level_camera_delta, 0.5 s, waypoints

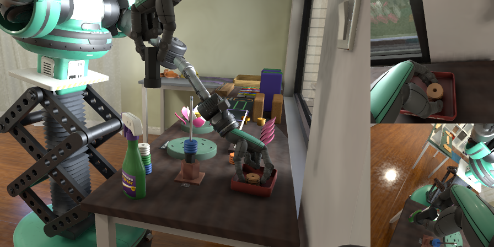R -59 31 568, -2 100 -1, -90 -1 44, 10, tips 15 29 124, 15 63 125, 6 45 63, -10 43 56, -22 42 51. L 181 348 711, 0 86 -51, -100 -1 -1, 35, tips 15 -19 124, 24 -68 126, 6 -69 125, -10 -42 56, -22 -41 51. Base. Camera 370, 0 28 96, 100 -2 0

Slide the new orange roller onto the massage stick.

R500500500500500500490t501511497i502489497m500499500r500500500l501499500 L496453507500497500509t500501500i500492500m500492500r500502506l501501505 B500500500
